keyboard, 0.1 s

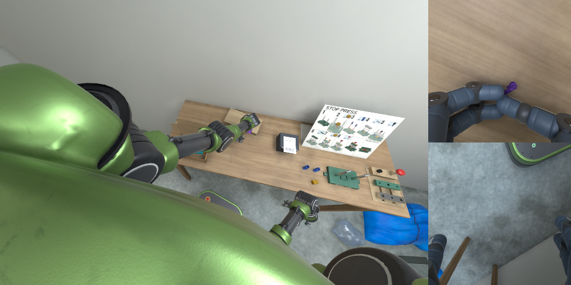R 476 935 -9, 1 100 -1, -68 2 73, 126, tips 0 -75 146, 12 74 147, -12 74 146. L 152 920 470, 0 100 0, -99 0 -11, 0, tips 0 5 127, 12 -4 129, -12 -2 129. Base. Camera 919, 0 90 44, 100 0 0

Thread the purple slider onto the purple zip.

L> r4 thumb 0 1 1 index 0 -1 1
